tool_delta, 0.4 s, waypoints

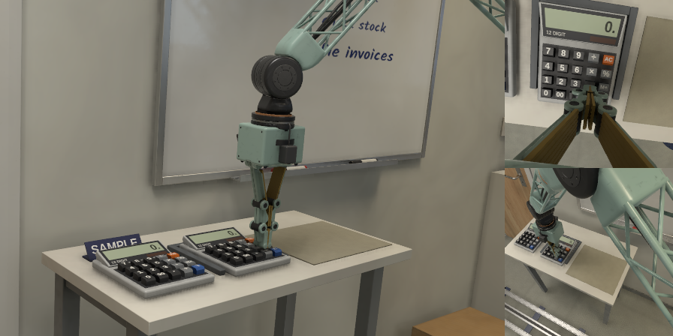R 53 389 1285, 0 100 0, 74 0 68, 0. Base. Camera 1248, 1 19 98, 100 -8 0

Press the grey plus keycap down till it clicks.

R487499516500500500500 B500500500
